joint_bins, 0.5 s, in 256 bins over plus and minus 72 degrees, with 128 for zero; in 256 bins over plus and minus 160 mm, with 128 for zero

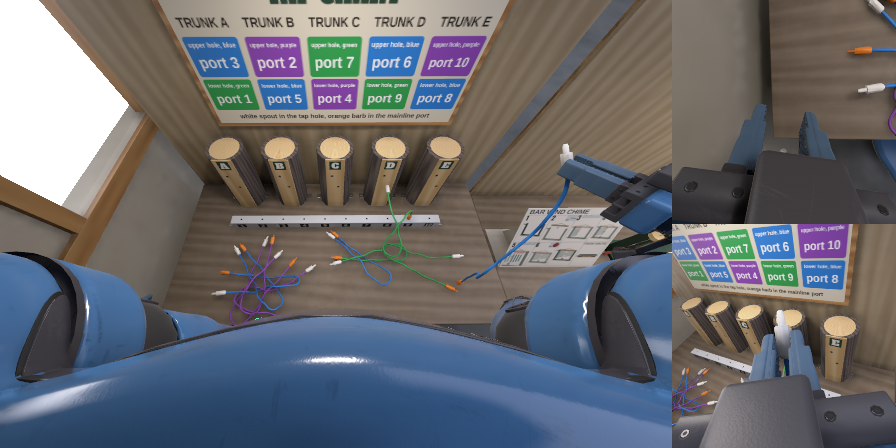R joints 73 30 141 99 -107 -9, 355 -402 1450, 85 45 -26, 47 -88 0, 14. L joints 87 -6 130 30 -106 -90, 205 548 1093, 50 22 -84, -19 -92 -35, 35. Torso joints 831. Base. Head 0 62. Camera 94 -1 1738, 47 0 -88, 0 -100 0

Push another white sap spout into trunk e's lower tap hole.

105 103 124 84 139 100 0 128 128 128 128 128 128 96 128 128 128 128 128 128
